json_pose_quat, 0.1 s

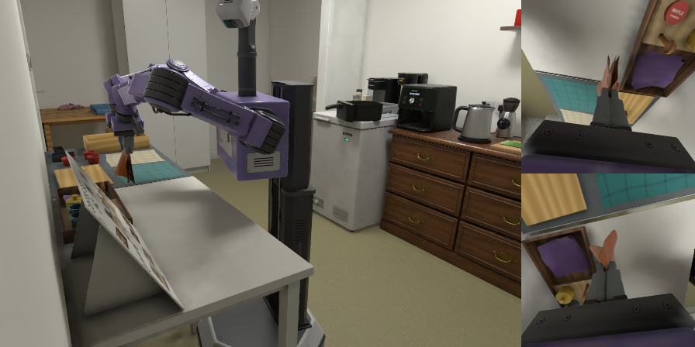R 468 -188 184, 0 0 -100, -98 -21 0, 6. L 451 -112 189, 8 -38 -92, 98 21 -1, 3. Base. Camera 387 1202 503, -29 -91 -31, -95 30 1
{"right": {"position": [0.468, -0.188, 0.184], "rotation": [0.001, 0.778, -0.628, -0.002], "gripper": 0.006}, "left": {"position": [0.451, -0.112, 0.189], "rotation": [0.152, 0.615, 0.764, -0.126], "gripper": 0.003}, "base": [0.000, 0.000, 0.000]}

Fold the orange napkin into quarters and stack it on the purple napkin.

{"right": {"position": [0.467, -0.186, 0.185], "rotation": [0.001, 0.778, -0.629, 0.000], "gripper": 0.002}, "left": {"position": [0.450, -0.109, 0.190], "rotation": [0.157, 0.611, 0.766, -0.125], "gripper": 0.001}, "base": [0.000, 0.000, 0.003]}
